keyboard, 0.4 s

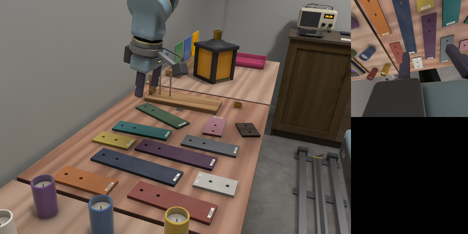R -65 262 658, -13 99 5, 39 1 92, 67. Base. Camera 459, 2 44 90, 100 -5 0

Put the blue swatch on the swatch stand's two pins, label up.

> a33 f78 s29 i1 j1
